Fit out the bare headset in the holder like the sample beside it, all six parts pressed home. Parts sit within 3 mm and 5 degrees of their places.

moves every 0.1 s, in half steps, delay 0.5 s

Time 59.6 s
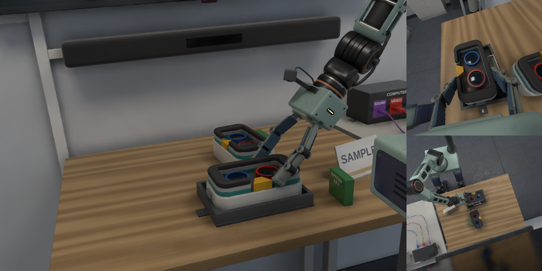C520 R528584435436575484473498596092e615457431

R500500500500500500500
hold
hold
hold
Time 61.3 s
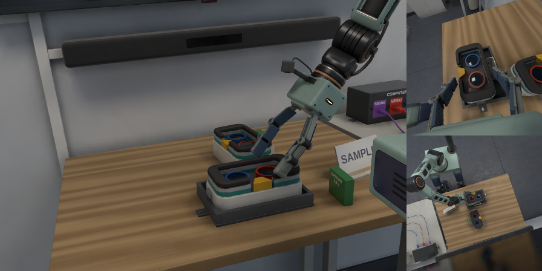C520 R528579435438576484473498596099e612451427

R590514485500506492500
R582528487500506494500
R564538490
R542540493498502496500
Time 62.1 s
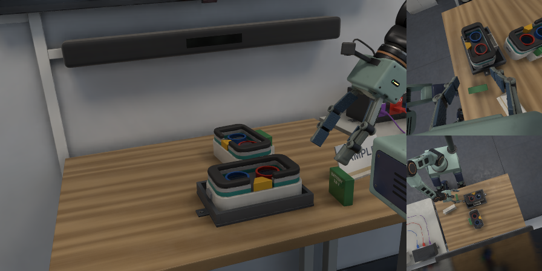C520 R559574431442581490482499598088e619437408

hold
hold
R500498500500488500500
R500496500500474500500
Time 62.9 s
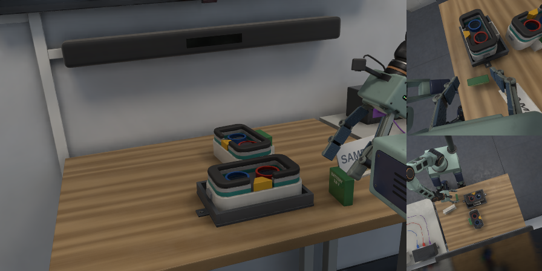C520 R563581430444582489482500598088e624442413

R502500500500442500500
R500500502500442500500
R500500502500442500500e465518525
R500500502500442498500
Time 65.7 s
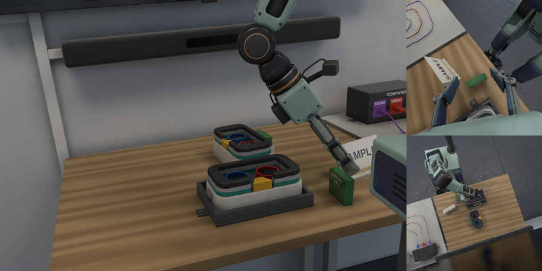C520 R562580431557582500500500400088e569449422

hold
hold
R498508496
R496514492
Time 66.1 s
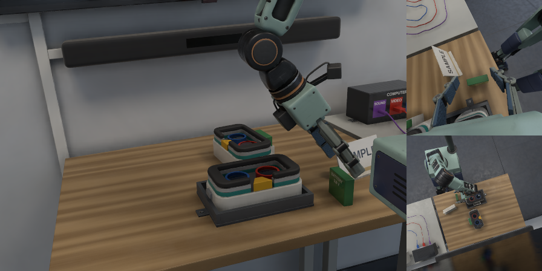C520 R562582431557582510517500401088e567448420

R496518492
R498516496
R500510498
R500502500498500500500
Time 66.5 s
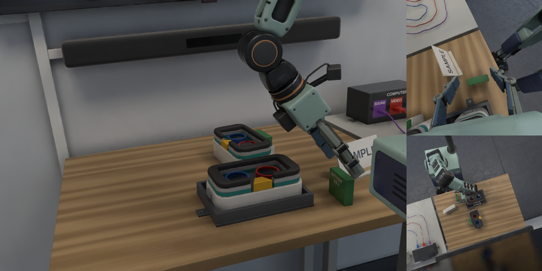C520 R562582431557582510517500401088e566449420

hold
R500500500500500500465
hold
hold
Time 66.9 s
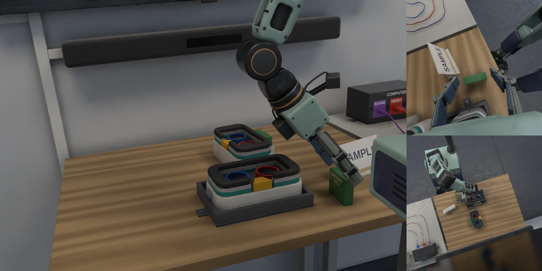C520 R561585430557582510517500401088e564451422

hold
hold
hold
hold
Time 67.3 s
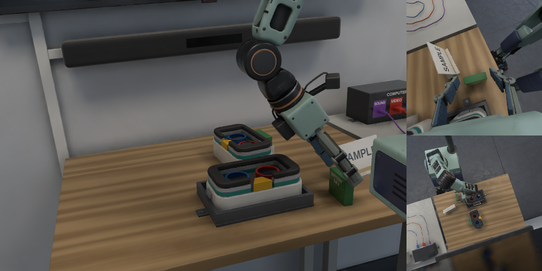C520 R561585430557582510517500401082e564451422

hold
R500488500500498500500
R500472500500496500500
R496446502500486500500
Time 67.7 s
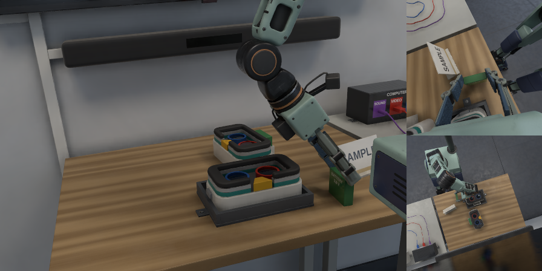C520 R561585430557582510517500401063e564451422

R490424506500474498500e531446453
R480410511500460498500e534440439
R471408517500450498500
R461418521500446498500
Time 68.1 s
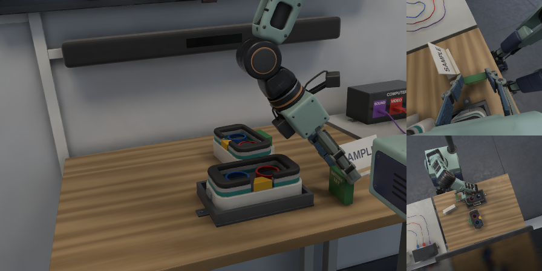C520 R561584430556582510518500402063e564451422

R455430525500444498500
R451444530498442498500
R445452530498442500500
R441464532500444500500
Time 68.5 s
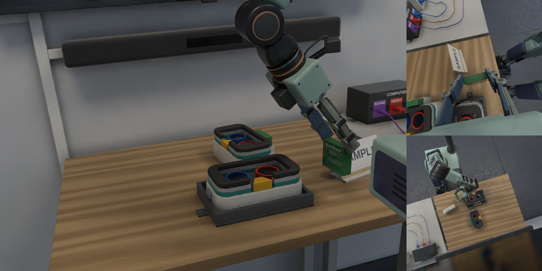C520 R558567432552582523541500409063e571440411

R437474534500442500500
R431486534500440500500
R427496534500442502500
R425514534500442502500
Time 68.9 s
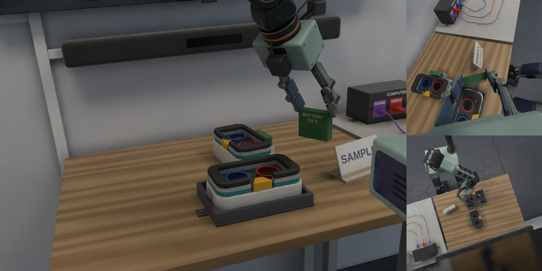C520 R548553437538582543575499434063e577430397

R423532532500442502500
R431558522500446502500e486528562
R442576510500452502500
R462580497500464502500
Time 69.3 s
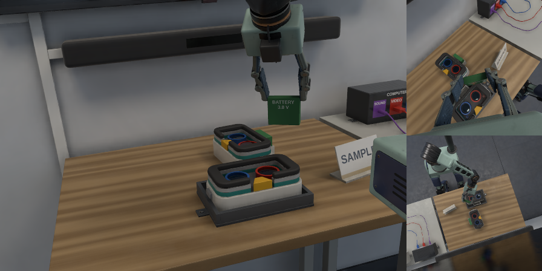C520 R534548444517582555596499472063e580427391

R482572487500478500500
R495554484498490500500
R500536488
R502516494
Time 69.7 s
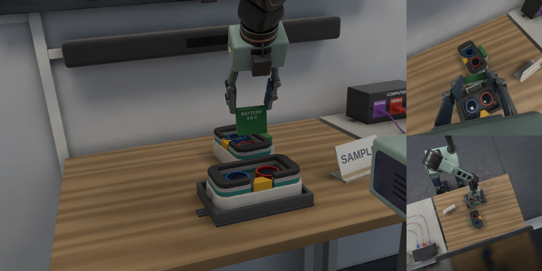C520 R518556450493581558599499513063e579430399

hold
hold
hold
R498504490502500502500
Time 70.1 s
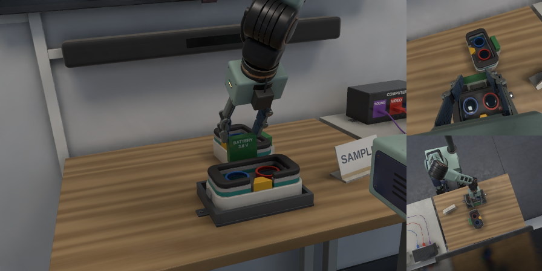C520 R514570448485582556596499527063e573438411

R495510482502498504500
R495514484502498502500
R498516494
R500518500
R500520500
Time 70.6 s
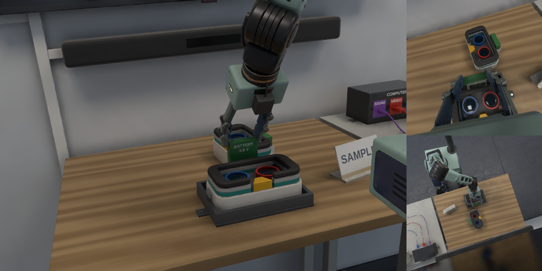C520 R515571448485582555596499527063e572440412

R500520500
R500520500
R500524502
R500526502
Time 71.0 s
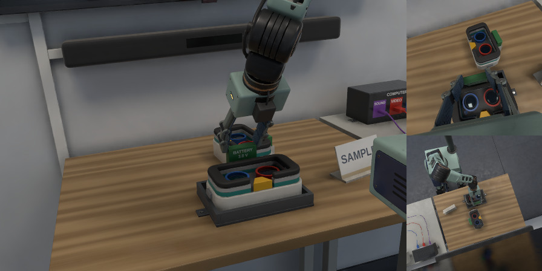C520 R514574445483581557596500528063e570442414

R500526500
R498532502
R498528502
hold
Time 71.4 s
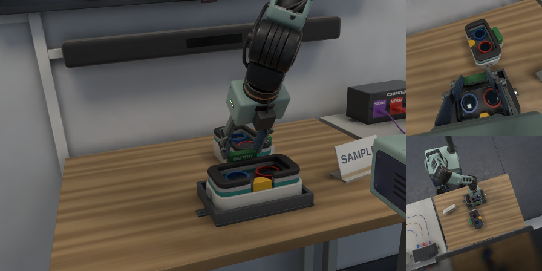C520 R514578445483581557596500528063e568445417

R500506500
R500500500
hold
hold
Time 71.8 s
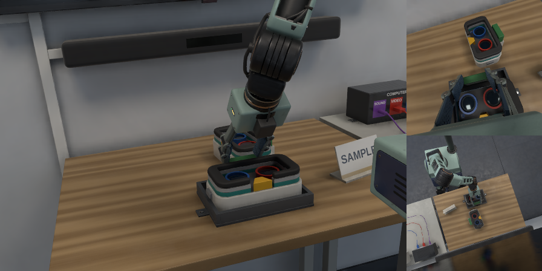C520 R514581445484581557596500528063e566448420

R500500500500500500510
R500500500500500500509
hold
hold
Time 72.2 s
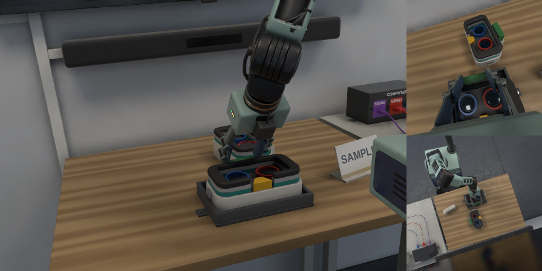C520 R514582445484581557596500528063e566448420

R500498500
R500490500
R500480500
R500466500500504500500
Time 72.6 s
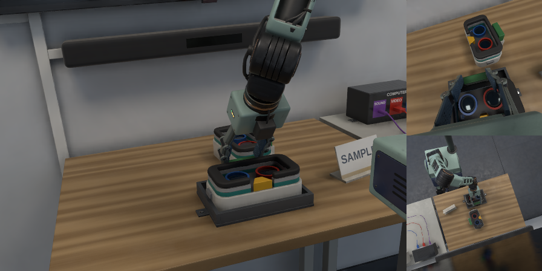C520 R514582445483581557596500528070e566448420

R500454500500508500500e519466467
R498448500500518500500e513468466
R500450502500528500538
R498454500500534500500
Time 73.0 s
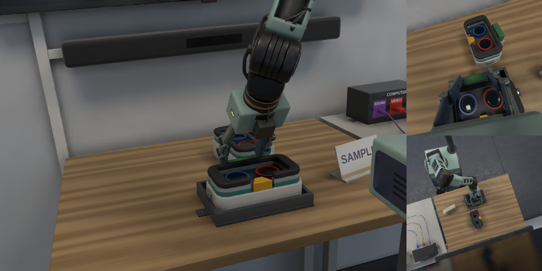C520 R514581445484581557596500528072e566448420

R500456500500534500500
R500454500500532500500
R500454500500530500500
R500462500500522500500
